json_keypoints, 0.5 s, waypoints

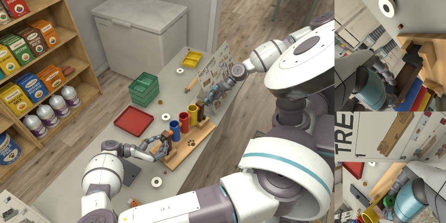R 459 -258 985, 20 98 0, 34 -7 -94, 16, tips 21 33 153, 23 85 155, 9 54 89. L 528 77 982, -20 -98 0, 85 -18 49, 18, tips 21 -37 153, 34 -74 154, 9 -76 154. Base. Camera 138 541 1907, 38 -53 -76, -84 -53 -6
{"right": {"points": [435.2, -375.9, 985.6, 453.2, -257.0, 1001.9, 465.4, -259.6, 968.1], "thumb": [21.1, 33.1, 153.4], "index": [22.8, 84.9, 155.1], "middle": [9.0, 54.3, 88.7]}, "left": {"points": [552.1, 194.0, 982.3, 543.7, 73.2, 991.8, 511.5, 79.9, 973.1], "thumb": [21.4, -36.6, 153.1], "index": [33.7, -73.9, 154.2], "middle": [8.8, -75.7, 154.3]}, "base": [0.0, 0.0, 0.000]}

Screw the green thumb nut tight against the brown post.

{"right": {"points": [435.2, -375.9, 985.4, 455.4, -257.5, 995.7, 463.0, -259.2, 974.3], "thumb": [0.6, 42.6, 152.5], "index": [42.6, 74.9, 154.0], "middle": [9.0, 54.2, 88.8]}, "left": {"points": [552.0, 193.9, 982.3, 537.4, 74.4, 988.2, 517.7, 78.5, 976.7], "thumb": [22.2, -57.5, 147.1], "index": [31.9, -64.7, 151.0], "middle": [8.8, -66.4, 150.2]}, "base": [0.1, 0.2, 0.000]}
